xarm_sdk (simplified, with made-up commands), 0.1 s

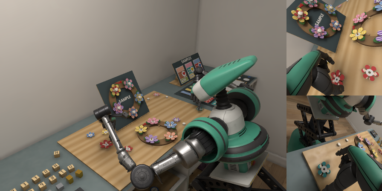R 397 -291 55, -1 1 -100, -52 86 2, 72, tips 15 -12 123, 15 105 124, 7 44 74, -10 40 66, -21 39 59. L 544 347 94, 0 0 -100, -64 77 0, 43, tips 15 -7 125, 15 -87 126, 6 -43 74, -10 -40 66, -22 -40 59. Base. Camera -261 983 829, 60 -66 -45, -75 -67 -2
right.set_servo_cartesian([397.5, -291.2, 55.4, 179.0, -0.2, -149.0])
right.set_gripper_position(635)
right.move_thumb(14.8, -12.2, 122.8)
right.move_index(15.3, 105.3, 123.9)
right.move_middle(6.5, 43.9, 73.7)
right.move_ring(-9.9, 39.9, 65.7)
right.move_little(-21.2, 39.2, 59.2)
left.set_servo_cartesian([543.7, 346.6, 94.0, 179.8, 0.0, -140.0])
left.set_gripper_position(385)
left.move_thumb(14.8, -6.6, 124.7)
left.move_index(14.7, -87.1, 125.8)
left.move_middle(6.3, -43.1, 74.5)
left.move_ring(-9.6, -40.0, 65.6)
left.move_little(-21.5, -39.6, 59.1)
base.move(0.0, 0.0, 0.0)

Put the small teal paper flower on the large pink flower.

right.set_servo_cartesian([396.7, -291.3, 53.0, 179.0, -0.2, -149.0])
right.set_gripper_position(480)
right.move_thumb(14.8, 3.8, 123.8)
right.move_index(14.3, 94.3, 124.9)
right.move_middle(6.6, 43.9, 73.3)
right.move_ring(-9.9, 39.9, 65.6)
right.move_little(-21.0, 39.1, 59.2)
left.set_gripper_position(383)
left.move_thumb(14.8, -7.0, 124.7)
left.move_index(14.7, -87.3, 125.8)
left.move_middle(6.3, -43.2, 73.7)
left.move_ring(-9.7, -39.9, 65.6)
left.move_little(-21.4, -39.6, 59.2)
base.move(-0.2, 0.0, 0.0)
